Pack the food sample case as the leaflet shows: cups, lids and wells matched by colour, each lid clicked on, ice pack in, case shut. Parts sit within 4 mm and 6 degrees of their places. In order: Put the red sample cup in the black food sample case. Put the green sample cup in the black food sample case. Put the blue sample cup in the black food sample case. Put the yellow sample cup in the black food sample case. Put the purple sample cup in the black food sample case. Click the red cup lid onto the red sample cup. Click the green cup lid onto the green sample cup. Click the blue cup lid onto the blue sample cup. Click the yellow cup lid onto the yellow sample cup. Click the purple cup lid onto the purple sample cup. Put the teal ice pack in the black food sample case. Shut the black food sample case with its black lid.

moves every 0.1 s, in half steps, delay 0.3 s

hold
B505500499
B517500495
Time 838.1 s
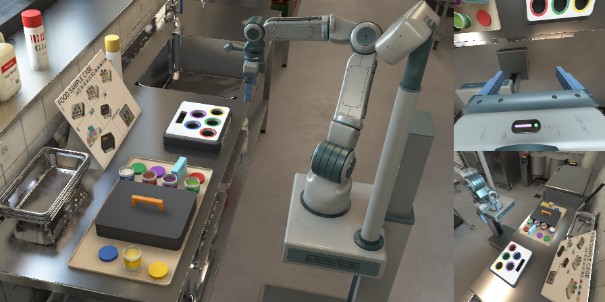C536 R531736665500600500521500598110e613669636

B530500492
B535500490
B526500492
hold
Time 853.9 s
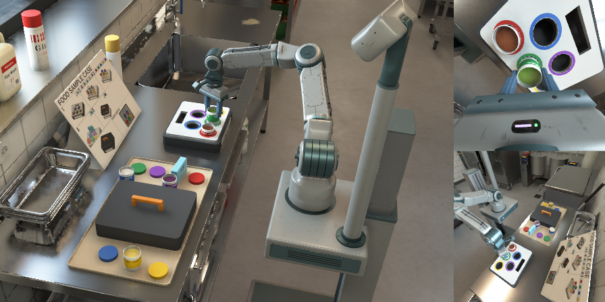C536 R499786704500600500427500568049e580709676

hold
hold
hold
R500500500500500500512
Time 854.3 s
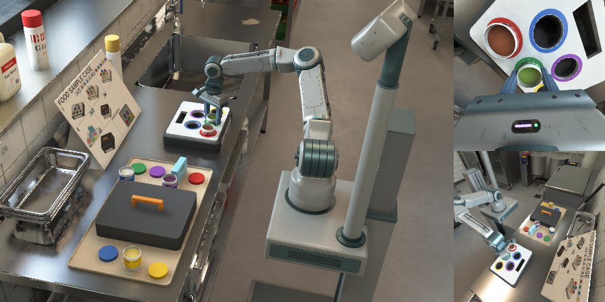C536 R499792704500600500427500568049e580711676

hold
hold
hold
R498496499
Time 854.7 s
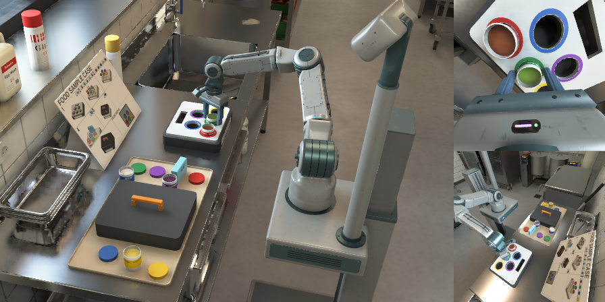C536 R499792704500600500426500568061e580711676

R498474499
R494452492
R469442462
R442450426
R419470400
R413490392
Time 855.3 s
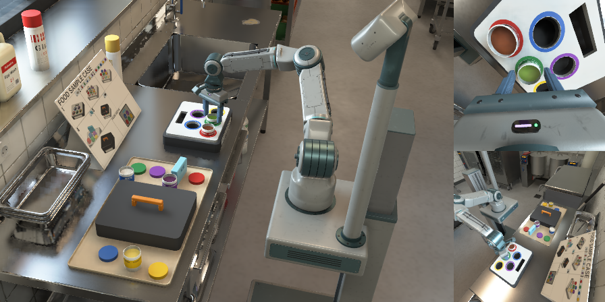C536 R498785703500600500427500568061e579707675

R410502392
R410506392
R413506392
R413506392499500502500
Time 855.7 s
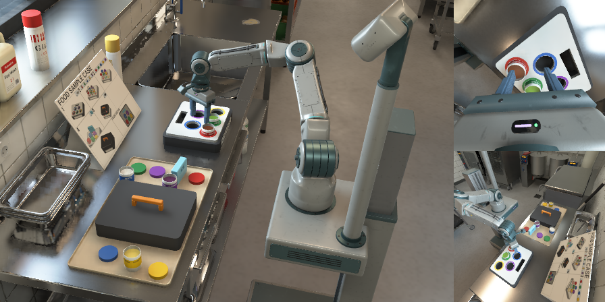C536 R482780684500600500427500568061e565703672

R413504392
R411506391
R411506391
R411506391
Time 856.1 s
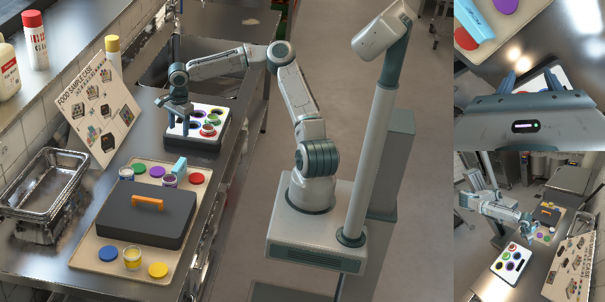C536 R466781666500600500427500568061e552703668

R413504392
R414504393
R418506399
R426508411
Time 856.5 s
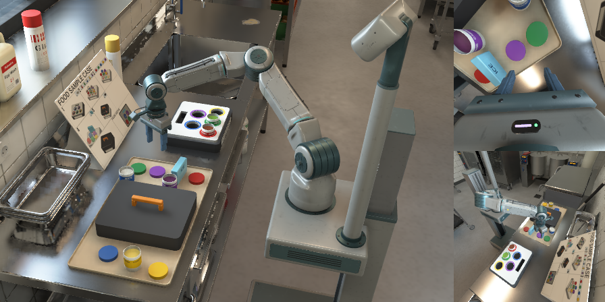C536 R445783641500600500427500568061e528706657

R447512436
R468516460
R487510484
R497504495
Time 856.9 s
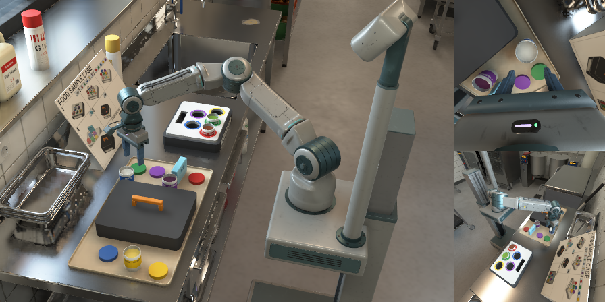C536 R429784622500600500426500568061e512711645

hold
hold
hold
R500518500
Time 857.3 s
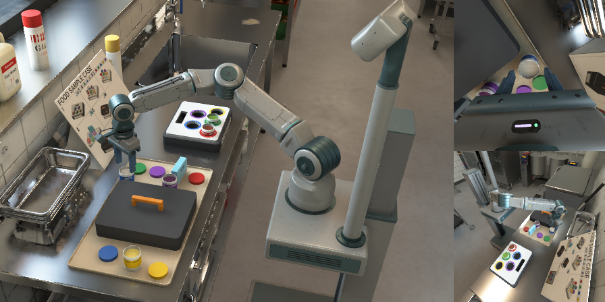C536 R426786619500600500427500568061e510713644

R500536500
R501546498
R501536498
R501522498
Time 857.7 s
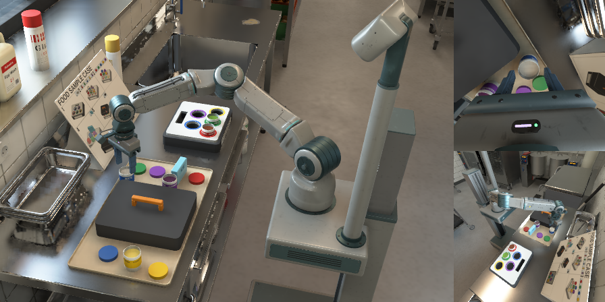C536 R427789619500600500427500568061e510714644

hold
hold
hold
hold
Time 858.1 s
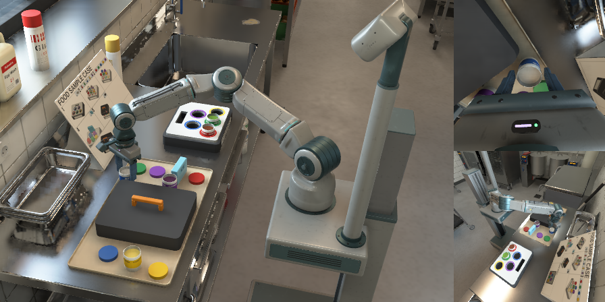C536 R427794619500600500426500568061e509716645

hold
R500498503
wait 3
R500500500500500500482
hold
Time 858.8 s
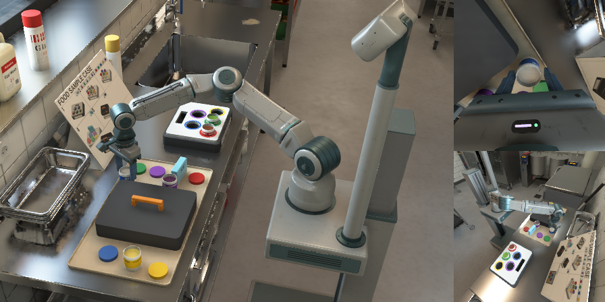C536 R427794619500600500426500568061e509716645

hold
hold
R502496501
R505478509
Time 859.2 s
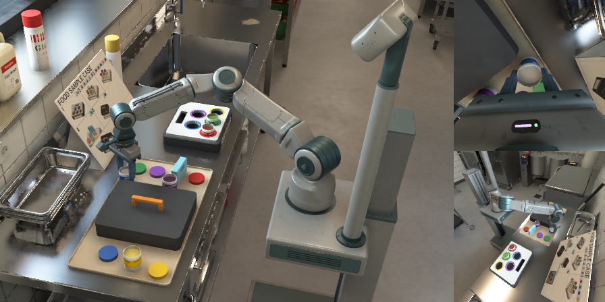C536 R427794619500600500426500568049e509716645

R512458520
R532448547
R548452571
R558462590
R562476595
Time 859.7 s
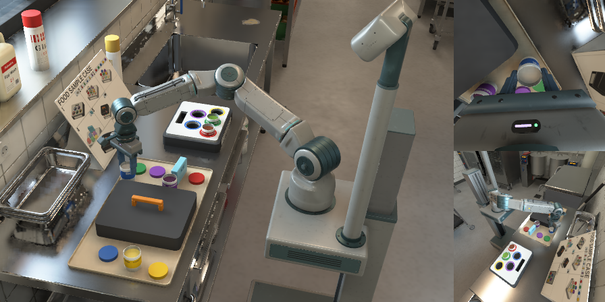C536 R429788623500600500426499568049e513713647

R563486596
R562488598
R562486598
R562488595
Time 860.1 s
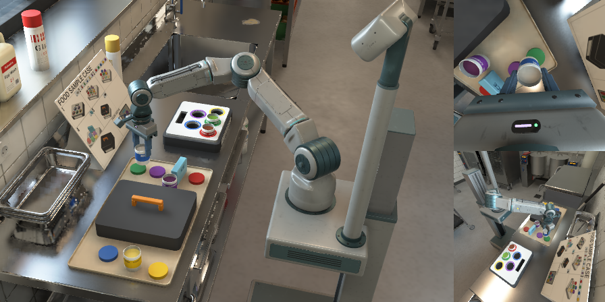C536 R442782642499600500426500568049e527707658

R562488595
R562488595
R562486598
R562488598
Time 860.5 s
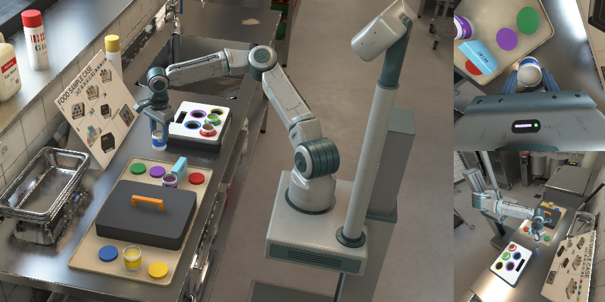C536 R455780661499600500426500568049e542705665

R564488599
R562490598
R560492594
R555500584
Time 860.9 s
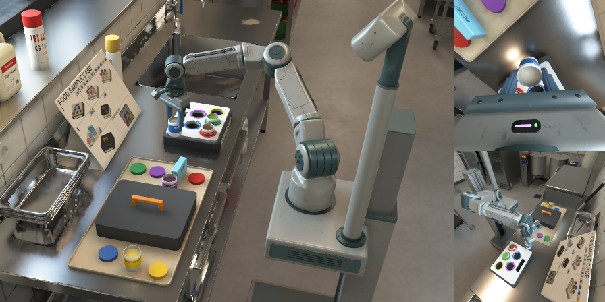C536 R468777680500600500427500568049e554705670

R540512561
R522522536
R509518515
R502506501
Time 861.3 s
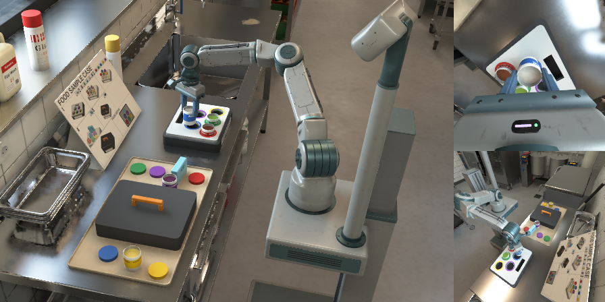C536 R478777695500600499427500568049e562706673

hold
hold
R500500500
R502500501
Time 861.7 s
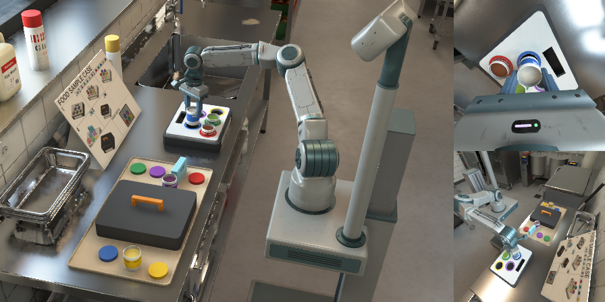C536 R480780698500600500427500568049e564708674

hold
hold
hold
hold
hold
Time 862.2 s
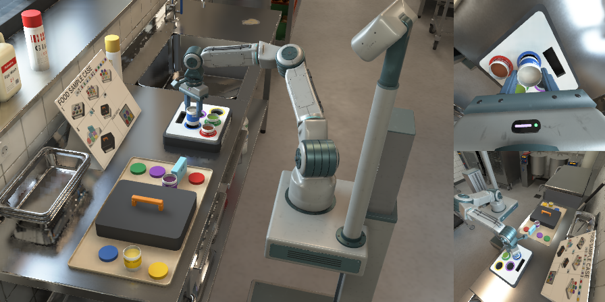C536 R480780698500600500427500568049e564708674

R500498497
hold
hold
R500500500
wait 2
R500512500
R500528500
R498544499
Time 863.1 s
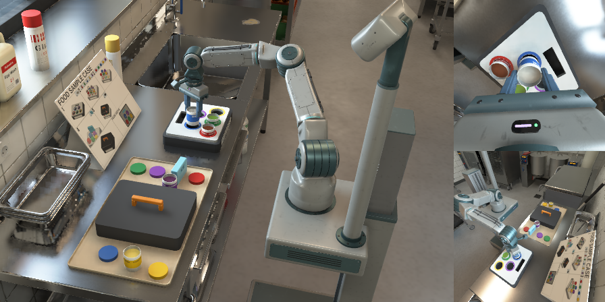C536 R480780698500600500427500568049e564708674

R498548499
R500540500
R500528500
R500516500
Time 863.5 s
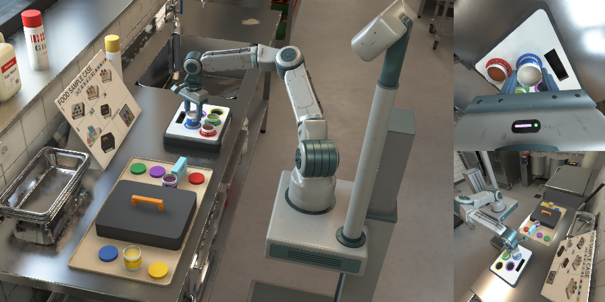C536 R480787698500600500427500568049e563711675

hold
hold
R500500500
hold
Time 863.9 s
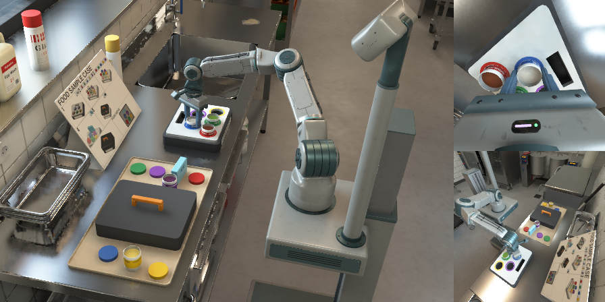C536 R480791698500600500426500568049e563713676

hold
hold
R500500500500500500512
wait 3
R500490500
R500466497
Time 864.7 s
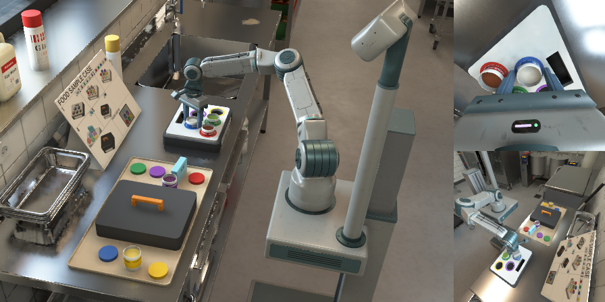C536 R480791698500600500426500568061e563713676

R497438485
R493418455
R485420420
R481448388
R475478370
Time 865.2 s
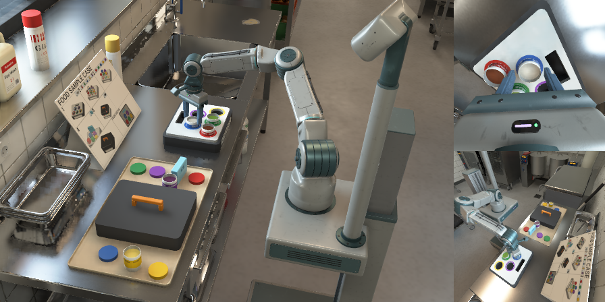C536 R479783696499600500427500568061e564707673

R473498363
R474504362
R475508363
R475508363
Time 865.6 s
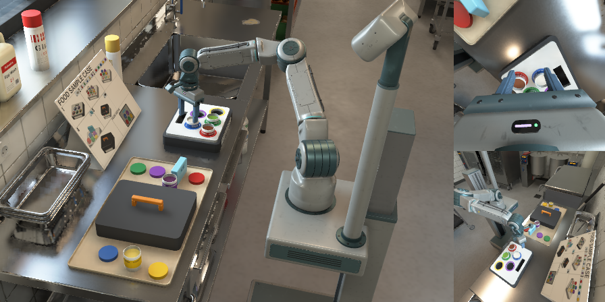C536 R475774674500600500427500568061e561698668

R474506362
R474506362
R474506362
R475506363
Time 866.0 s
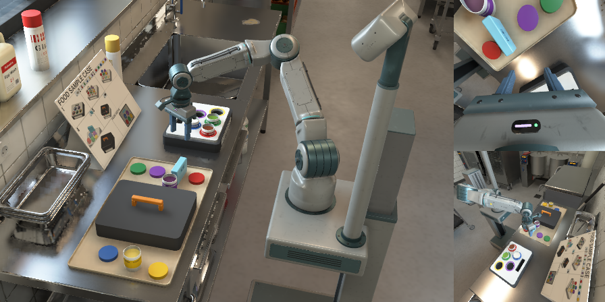C536 R469775647500600500427499568061e551694662

R475506363
R475506363
R473506363
R473506363
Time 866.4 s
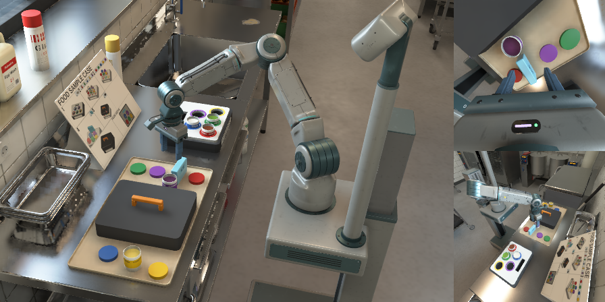C536 R463776619500600500427500568061e538691653

R475506363
R475506363
R475506363
R476506372
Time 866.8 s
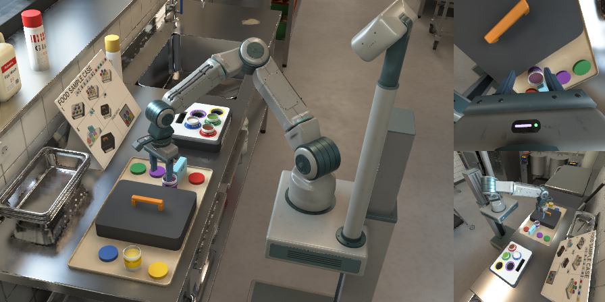C536 R458777595500600501427499568061e526691644

R481504394497500500500
R486502416
R487504427e455548470
R489504434500498500500e435612501
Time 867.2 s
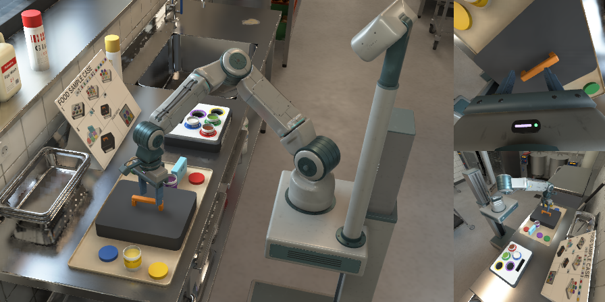C536 R452779565500600501427499568061e509694625

R489504457500500500500e433652522
R491500485e461612522
hold
hold
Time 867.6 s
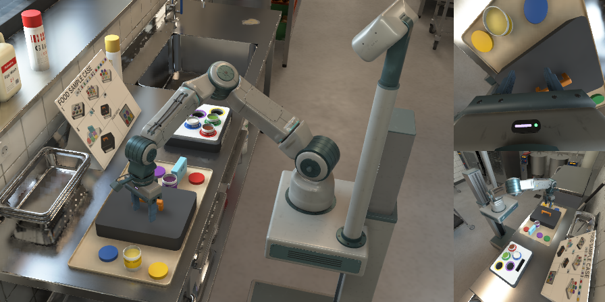C536 R449780551500600500426500567061e498713623

hold
hold
hold
hold
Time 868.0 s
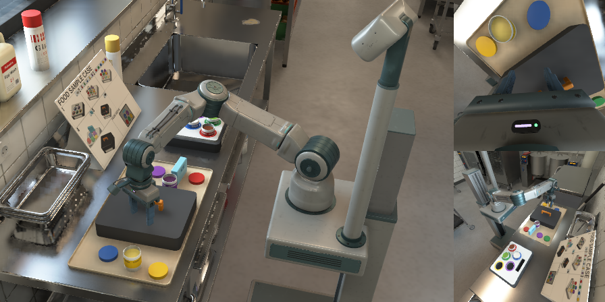C536 R449780550500600500427500568061e496718624

R498498499500502500500e499508502
hold
hold
hold
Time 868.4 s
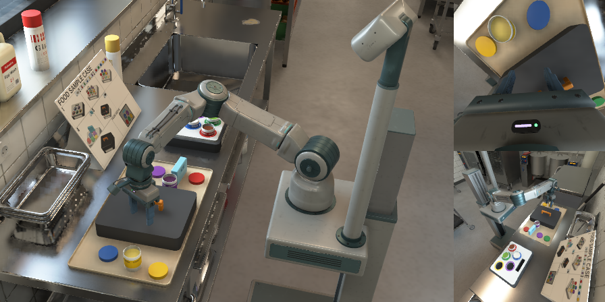C536 R448779550500600500427500568061e496719624

R500500500500500500482
hold
hold
hold
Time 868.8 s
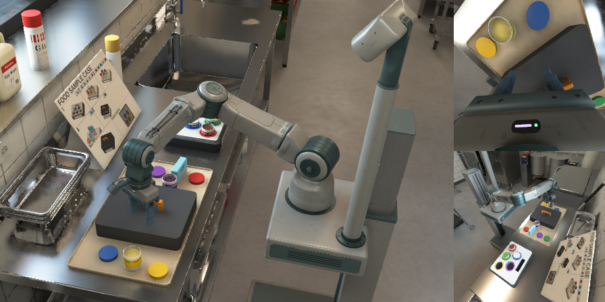C536 R448779550500600500427500569044e496719624

R502496501
R504474508e513464503
R508450522e525444510
R519438559
R529448597
R535466627e568482603
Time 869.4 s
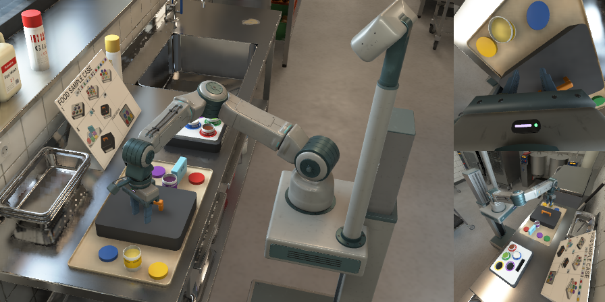C536 R448778550500600500427500568043e496717624

R539486635500498500500
R540500637
R540502637e586502594
R540502637e588510588
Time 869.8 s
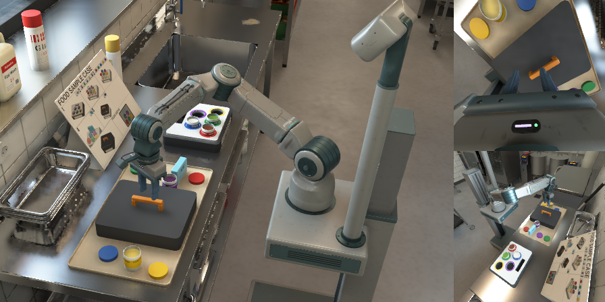C536 R455767570499600500427500569043e511709643

R540502637e592514581
R540502637e596510572
R542502635e603486554
R539502635
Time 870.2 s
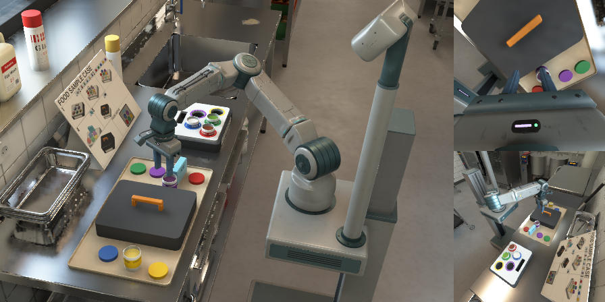C536 R463768598499600499427500568043e530710661

R539500635
R539502635
R540502637
R540502637503500500500e584492517
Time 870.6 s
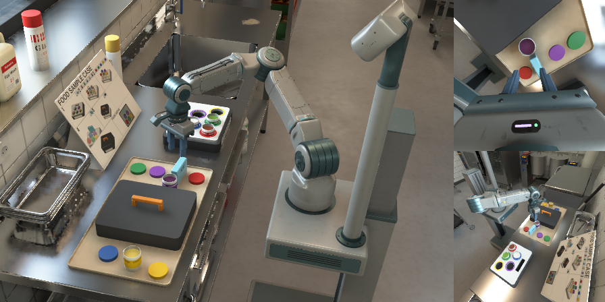C536 R472768625499600499427500568043e551709671

R540500637
R539500635
R540502637
R540502637
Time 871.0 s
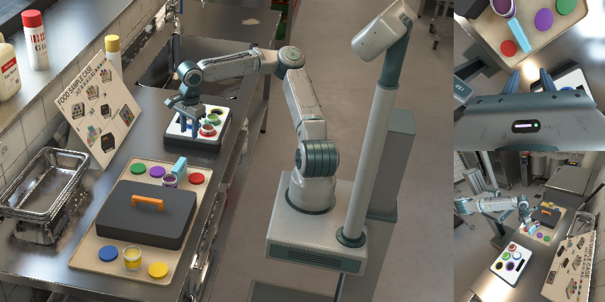C536 R480768649499600499427500568043e564710675

R540500637e541496500
R539500635
R539500635
R539502635
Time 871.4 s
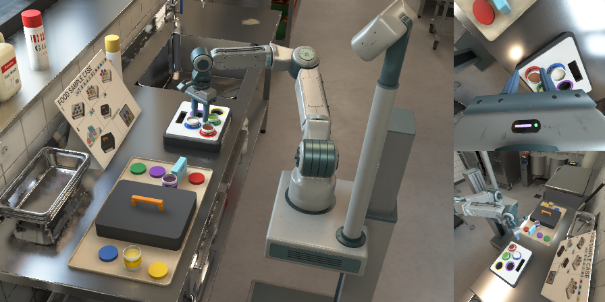C536 R489768679499600499426500568043e579711676

R540508634
R534526619e492516506
R528544598e489520507
R516552562e491524508
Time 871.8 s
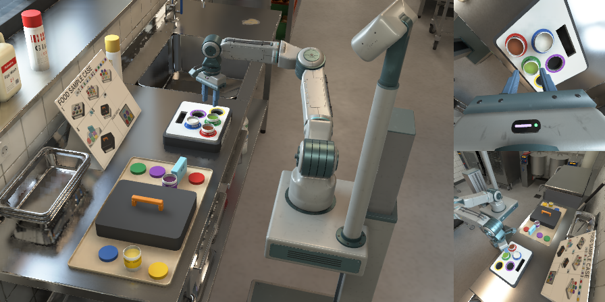C536 R498769706499600499426500568043e581714678

R506548528
R501530506
hold
R498502499
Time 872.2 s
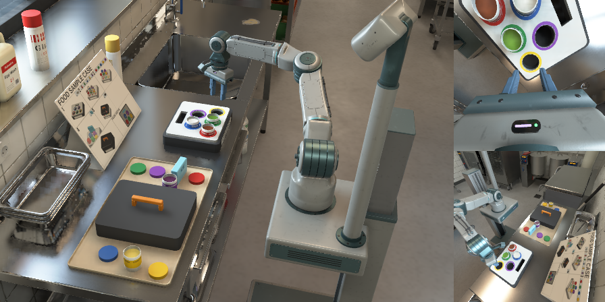C536 R504777724500600499426500568043e580718679

hold
hold
B500500504
B500500515
R500500500500498500500 B500500532
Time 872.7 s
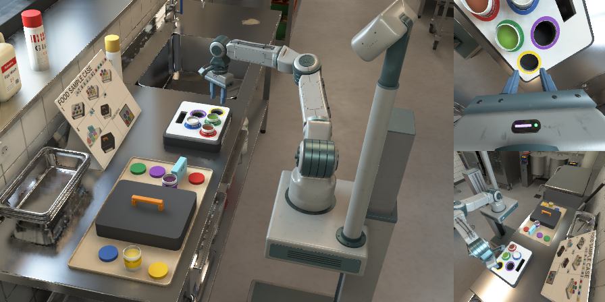C536 R503780724500600500427500568043e580719679

R497500497 B500500550
B500500563
R495498496 B500500572
B500500576
